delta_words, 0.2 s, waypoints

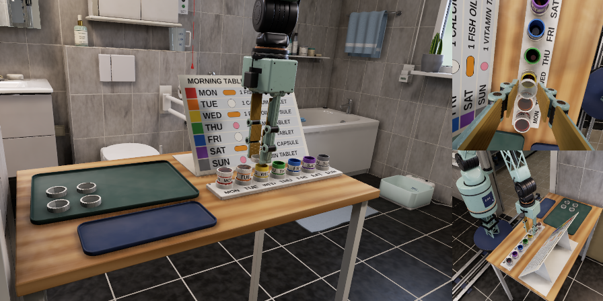R 105 263 840, -1 100 -1, 51 0 -86, 41. Camera 356, 2 30 95, 100 -6 0

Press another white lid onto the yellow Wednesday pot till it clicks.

R right 9 down 7 away 5 tipright 1 close 9
